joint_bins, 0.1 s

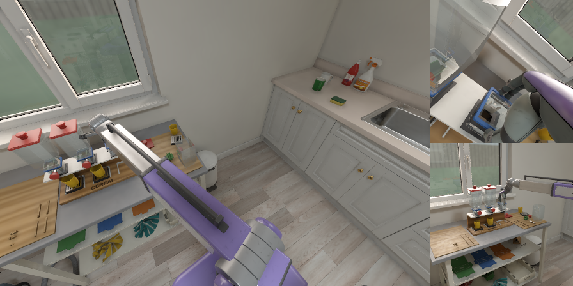R joints -15 93 246 -13 -57 25, 868 197 229, 2 3 -100, 99 -10 2, 63, tips 15 7 122, 24 85 123, 6 86 123, -8 29 64, -17 31 57. Torso joints 692. Base. Camera 22 125 874, 58 -41 -71, -58 -82 0

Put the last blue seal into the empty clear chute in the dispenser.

128 128 129 127 128 128 131 128 128 128 128 128 128 128 128 128 128 128 128 128 128 128 128 128 128 128
